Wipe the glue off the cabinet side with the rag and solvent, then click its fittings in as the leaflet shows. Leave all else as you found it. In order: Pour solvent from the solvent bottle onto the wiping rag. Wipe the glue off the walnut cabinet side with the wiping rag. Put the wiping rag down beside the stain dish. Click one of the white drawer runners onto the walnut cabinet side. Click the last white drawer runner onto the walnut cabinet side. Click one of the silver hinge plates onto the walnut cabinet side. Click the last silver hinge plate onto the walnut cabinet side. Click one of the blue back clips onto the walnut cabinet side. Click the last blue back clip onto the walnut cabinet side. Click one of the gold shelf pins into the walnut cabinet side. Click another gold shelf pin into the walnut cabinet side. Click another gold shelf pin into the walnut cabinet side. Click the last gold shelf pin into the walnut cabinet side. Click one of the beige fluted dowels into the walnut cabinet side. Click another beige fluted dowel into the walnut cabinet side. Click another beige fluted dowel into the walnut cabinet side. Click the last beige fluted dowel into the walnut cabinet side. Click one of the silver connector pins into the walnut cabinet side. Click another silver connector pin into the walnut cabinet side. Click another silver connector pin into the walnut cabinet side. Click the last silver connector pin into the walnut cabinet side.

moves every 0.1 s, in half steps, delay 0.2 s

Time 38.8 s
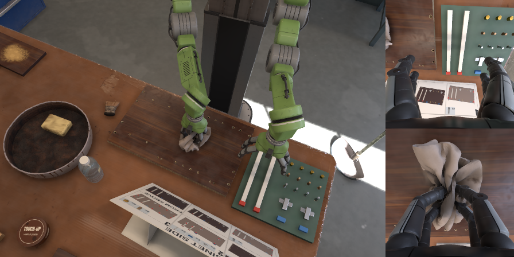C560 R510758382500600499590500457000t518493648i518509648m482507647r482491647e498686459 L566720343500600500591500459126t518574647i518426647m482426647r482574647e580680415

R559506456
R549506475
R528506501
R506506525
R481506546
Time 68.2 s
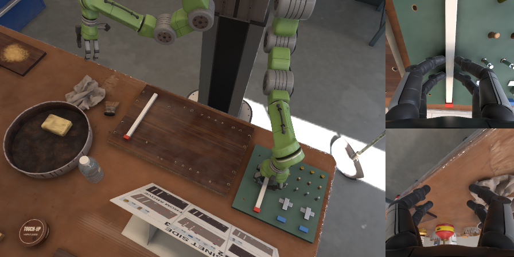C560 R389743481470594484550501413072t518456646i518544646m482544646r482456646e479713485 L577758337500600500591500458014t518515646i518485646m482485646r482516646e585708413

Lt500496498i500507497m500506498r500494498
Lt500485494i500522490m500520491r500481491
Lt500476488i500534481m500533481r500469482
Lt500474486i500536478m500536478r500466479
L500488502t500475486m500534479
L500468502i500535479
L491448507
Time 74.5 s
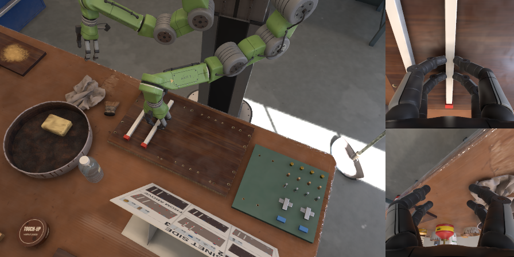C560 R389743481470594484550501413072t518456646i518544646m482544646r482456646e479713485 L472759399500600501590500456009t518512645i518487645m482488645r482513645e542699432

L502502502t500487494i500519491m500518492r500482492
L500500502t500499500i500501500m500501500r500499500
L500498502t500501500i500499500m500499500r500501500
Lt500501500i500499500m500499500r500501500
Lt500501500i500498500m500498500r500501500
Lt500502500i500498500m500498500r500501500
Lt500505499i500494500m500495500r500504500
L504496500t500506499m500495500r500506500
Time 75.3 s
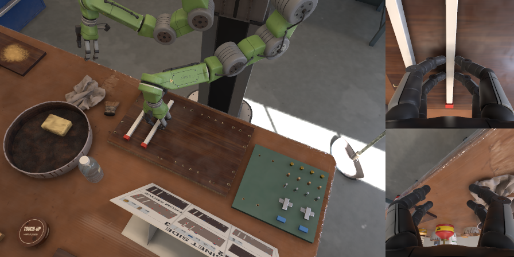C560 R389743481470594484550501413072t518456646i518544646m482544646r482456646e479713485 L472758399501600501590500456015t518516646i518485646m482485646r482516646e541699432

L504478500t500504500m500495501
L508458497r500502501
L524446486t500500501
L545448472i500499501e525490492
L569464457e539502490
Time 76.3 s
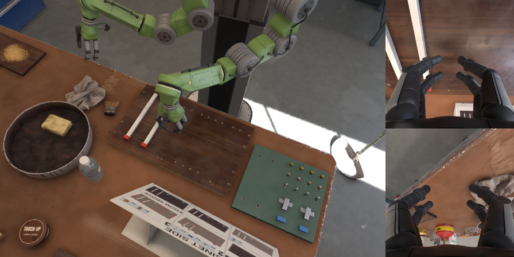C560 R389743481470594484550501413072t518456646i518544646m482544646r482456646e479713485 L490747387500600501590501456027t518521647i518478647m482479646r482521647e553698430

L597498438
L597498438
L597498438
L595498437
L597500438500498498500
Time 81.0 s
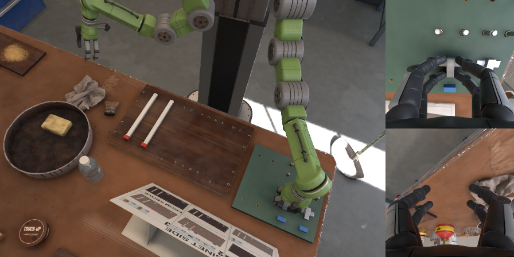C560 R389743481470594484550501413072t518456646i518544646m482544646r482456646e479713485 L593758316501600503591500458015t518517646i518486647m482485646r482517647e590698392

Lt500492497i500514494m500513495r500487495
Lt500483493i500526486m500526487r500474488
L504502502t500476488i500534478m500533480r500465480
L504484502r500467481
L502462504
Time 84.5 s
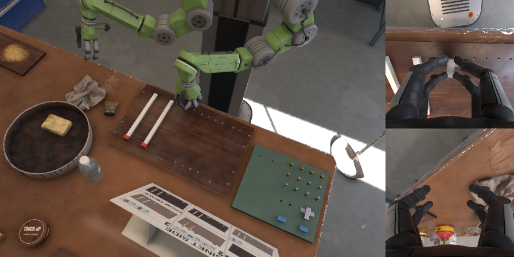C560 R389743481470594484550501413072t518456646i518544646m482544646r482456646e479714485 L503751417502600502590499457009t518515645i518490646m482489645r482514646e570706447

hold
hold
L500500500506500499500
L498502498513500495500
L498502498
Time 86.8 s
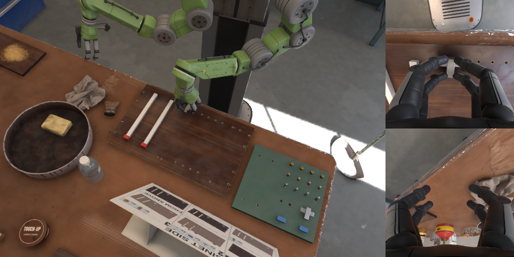C560 R389743481470594484550501413072t518456646i518544646m482544646r482456646e479714485 L502756417504600508590500457009t518515645i518490646m482489645r482514646e568706445

L502506500
L502506502500500502500
L502506502
L504508500500500502500
L504508500500500502500
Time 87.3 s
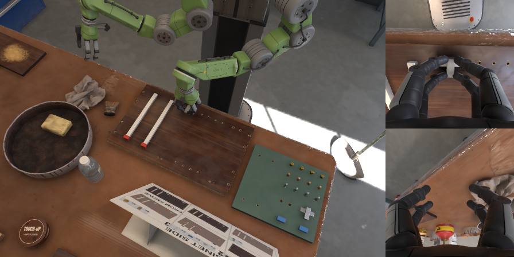C560 R389743481470594484550501413072t518456646i518544646m482544646r482456646e479714485 L503757417504600509590500457009t518515645i518490646m482489645r482514646e569707445

L504510502
L502510502498502502500
L504508500
L504506500498500500500
hold
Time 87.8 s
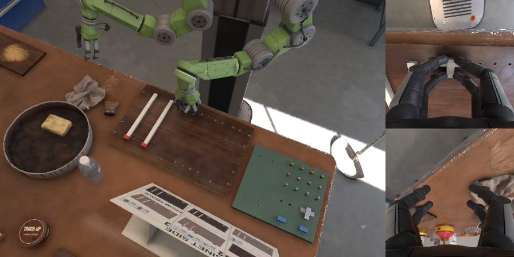C560 R389743481470594484550501413072t518456646i518544646m482544646r482456646e479714485 L503758417502600507590501457009t519515645i518489646m482489645r482514645e570708446

L504506500498498500500
L502500500500500500500
hold
hold
hold
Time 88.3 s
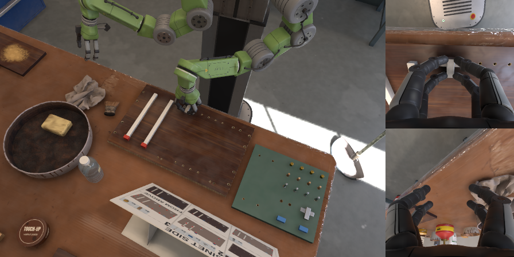C560 R389743481470594484550501413072t518456646i518544646m482544646r482456646e479714485 L503758417502600506590501457009t518515645i518489646m482489645r482514645e570708446

hold
Lt500476488i500536476m500533481r500465480
Lt500475486i500538474m500535479r500464478
L502506498t500474486r500463477
L504512500
L506518501
L506522501
L506524501m500536476
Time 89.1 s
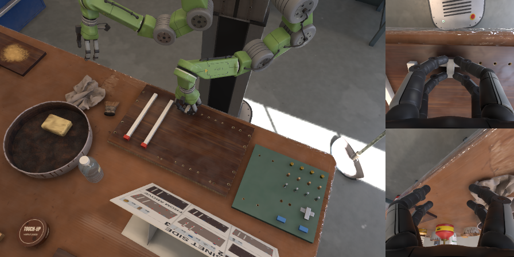C560 R389743481470594484550501413072t518456646i518544646m482544646r482456646e479714485 L503758417502600506590501457009t519514645i518489646m482489645r482514645e570708446

L506520501
L504514500
L504508500
L502504498
L502500498
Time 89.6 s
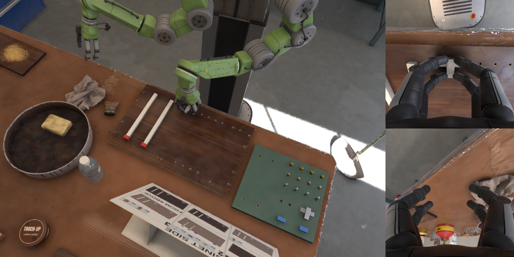C560 R389743481470594484550501413072t518456646i518544646m482544646r482456646e479714485 L503758417501600506590501457009t519514645i518490646m482489645r482514645e570708446

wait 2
L502500498t500480491i500530483m500529484r500471485
Lt500493497i500511495m500511496r500489496
L502498498t500501500i500499500m500499500r500500501
Lt500501500r500501500
Lt500502500i500499500m500499500r500501500
Li500499499m500499499r500502499
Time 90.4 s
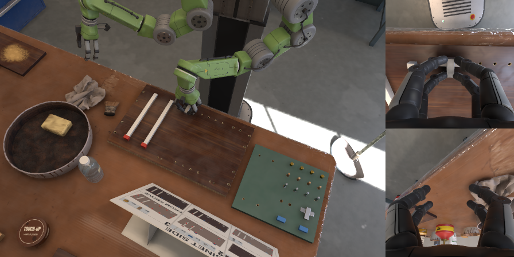C560 R389743481470594484550501413072t518456646i518544646m482544646r482456646e479714485 L503758417502600506590501457011t519515645i518488647m482487646r482515646e570708446

Lt500504499i500497499m500497499r500503499
L502496500
L502476500t500501500m500498500r500502500
L506458497t500500501i500494501m500496501r500502501
L522450480t500500501m500496501r500502501
L544456460t500501501m500496501r500502501
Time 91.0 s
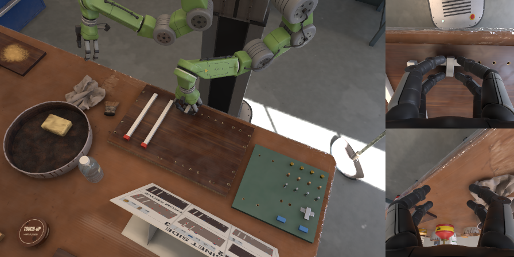C560 R389743481470594484550501413072t518456646i518544646m482544646r482456646e479714485 L503756417502600506590501457020t519520645i518484646m482483645r482519645e570707446

L564472440t500502501
L580488426500500500500
L585498418
L587500416
Re500498500 L587500418498498500500e514514485
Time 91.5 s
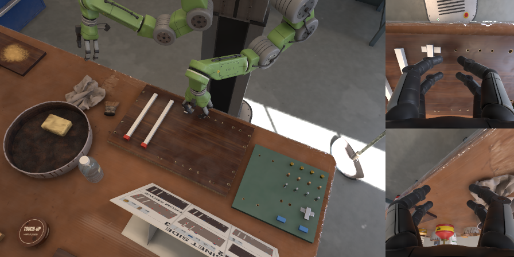C560 R389743481470594484550501413072t518456646i518544646m482544646r482456646e479714485 L514747405501600506590502457026t519521646i518479647m482479646r482521646e575703445

L587500418
L587500416
L587500416496500498500
L587500416
L585498416e506494460
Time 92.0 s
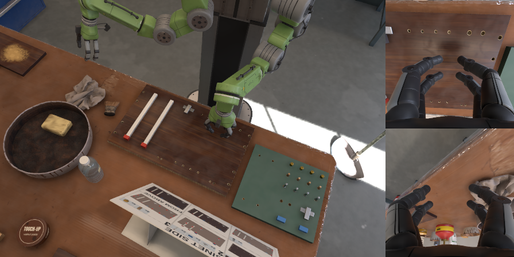C560 R389743481470594484550501413072t518456646i518544646m482544646r482456646e479714485 L536747383500600506590502457026t519521646i518479647m482479646r482521646e578705440

L585498416e509488455
L587500418e511486451
L587500418496500500500e513490447
L587498416e516492443
Re500502500 L585498416496498500500e517498435
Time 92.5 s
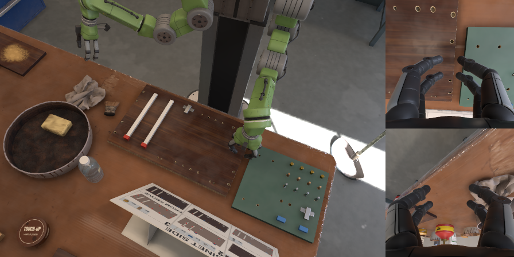C560 R389743481470594484550501413072t518456646i518544646m482544646r482456646e479713485 L555747364501600506591502458026t519521646i518479647m482479646r482521646e580703429

L587498416
L587498416
L585498416496500500500
L585498416
L585498416
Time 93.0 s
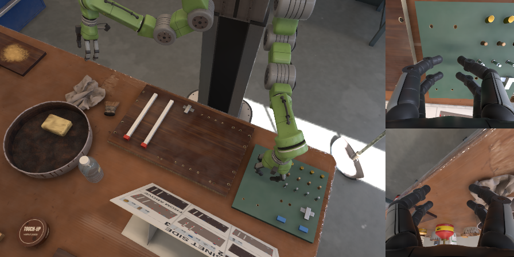C560 R389743481470594484550501413072t518456646i518544646m482544646r482456646e479713485 L577747342501600505591502458026t519521646i518479647m482479646r482521646e585701412

L585496416
L585498418
L578500424494498499500
L565506434
L545514456
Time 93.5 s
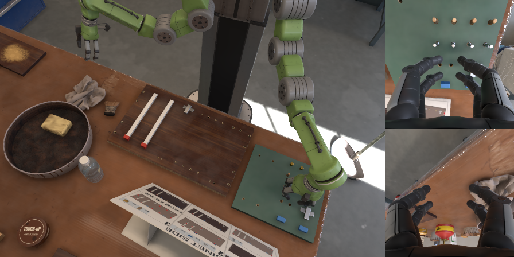C560 R389743481470594484550501413072t518456646i518544646m482544646r482456646e479713485 L601747318500600505591502458026t519521646i518479647m482479646r482521646e594693392

L525520476
L509514489
L502504496
hold
hold
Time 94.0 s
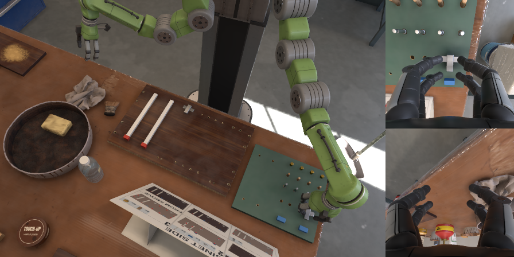C560 R389743481470594484550501413072t518456646i518544646m482544646r482456646e479713485 L611751308500600504591501459026t519521646i518479647m482479646r482521646e600687382

hold
hold
hold
L498498502
hold
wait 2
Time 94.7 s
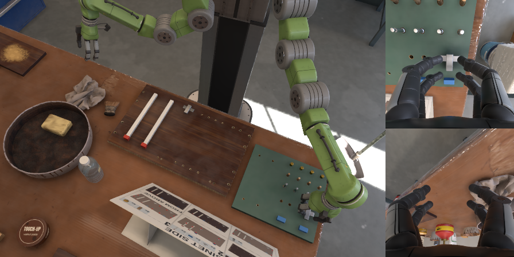C560 R389743481470594484550501413072t518456646i518544646m482544646r482456646e479713485 L611751308500600503591501459026t519521646i518479647m482479646r482521646e599688382

L502514504
L502530504
L501534506500500498500
L500524504498500498500
L500514504
hold
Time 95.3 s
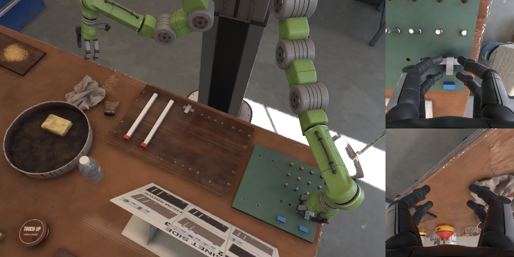C560 R389743481470594484550501413072t518456646i518544646m482544646r482456646e479713485 L611756308501600503591501459026t519521646i518479647m482479646r482521646e599689383

hold
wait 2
Lt500495500i500505500m500504500r500495500
hold
Lt500495500i500506500r500495500
Lt500495500i500506500m500504500r500495500
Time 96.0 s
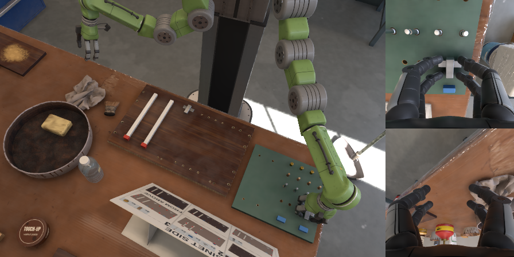C560 R389743481470594484550501413072t518456646i518544646m482544646r482456646e479713485 L611758308501600502591500459025t519521646i518480647m482480646r482520647e599691383

Lt500496500i500505500m500504500r500495500
Lt500498500i500503500r500495500
Li500503499m500501500r500499500
Lt500490496i500516493m500513495r500486494
Lt500481491i500528485m500526487r500474486
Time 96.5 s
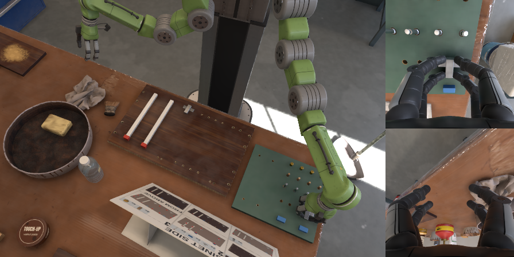C560 R389743481470594484550501413072t518456646i518544646m482544646r482456646e479713485 L611758308501600502591500459013t519515647i518485648m482484647r482514647e599691383

Lt500475486i500535478m500533480r500466479
L500486502t500476487i500534479m500532481r500467480
L500466502i500534480m500531482
L493446511r500468481
L481430528
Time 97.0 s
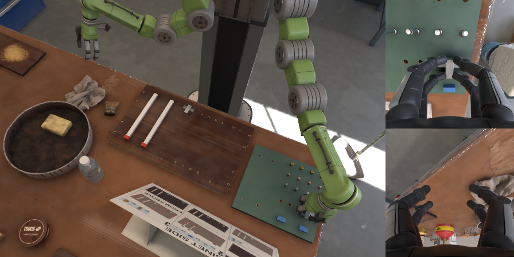C560 R389743481470594484550501413072t518456646i518544646m482544646r482456646e479713485 L611756308501600502591500459009t519513646i518487646m482487645r482512646e599690383

L463436550
L446460573
L435486590e466540575
Re498504500 L430496595e466540579
L430498593504502502500
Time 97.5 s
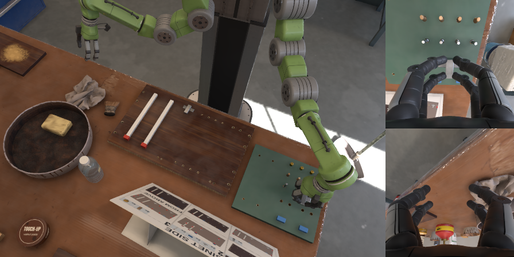C560 R389743481470594484550501413072t518456646i518544646m482544646r482456646e479713485 L603744319502600501591499459009t519513646i518487646m482487645r482512646e595693392

L430502593504502502500
L430500593
Re500502500 L430500595e477500584
L430500595
L430500595
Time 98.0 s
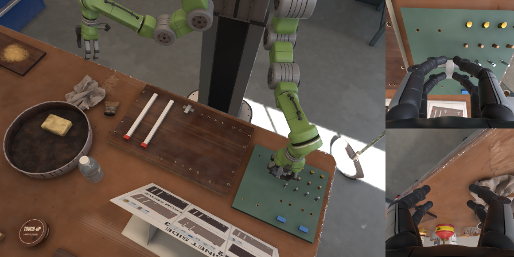C560 R389743481470594484550501413072t518456646i518544646m482544646r482456646e479714485 L585743343502600501591499458009t519513646i518487646m482487645r482512646e588701415

L432502596504502500500e490510577
L436500596e494514574
L438502598e501514572
L439500600e507506573
L443506601e513502572
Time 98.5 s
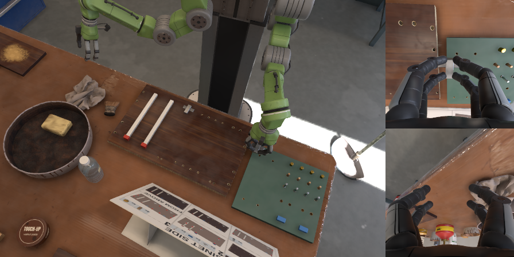C560 R389743481470594484550501413072t518456646i518544646m482544646r482456646e478715485 L568743368502600501590499457009t519513646i518487646m482487645r482512646e584703436

L450510599
L459524584
L472542557
L487550533
L495544514
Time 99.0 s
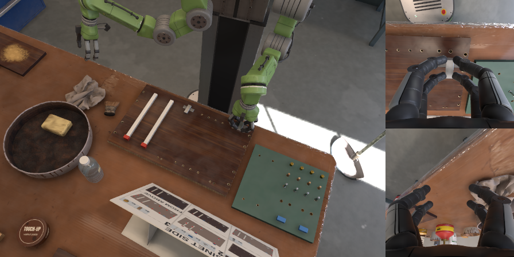C560 R389743481470594484550501413072t518456646i518544646m482544646r482456646e478715485 L555746391502600501590499457009t519513646i518487646m482487645r482512646e588705454

L500528504
hold
L502502502
hold
hold
